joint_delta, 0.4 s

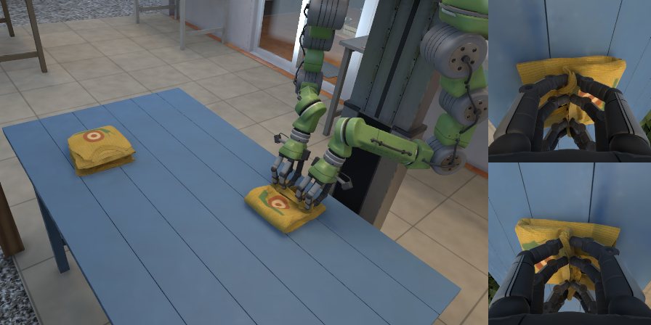R joints -41 -47 41 110 138 102 8, 323 -43 49, 37 9 -93, -93 0 -37, 0, tips 18 -10 145, 18 6 143, -18 7 144, -18 -9 145. L joints -36 -37 21 124 139 106 1, 324 62 47, 36 -10 -93, 93 0 37, 1, tips 19 10 145, 18 -7 143, -18 -7 144, -18 8 144. Torso joints 741. Base. Camera 1064 535 775, -57 -58 -58, -76 64 10

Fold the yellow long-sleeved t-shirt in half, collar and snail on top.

R512505513489503531474499t500513494i500483491m500482490r500520490 L505505510492494531485499t500487493i500517491m500517490r500483491 B500500500
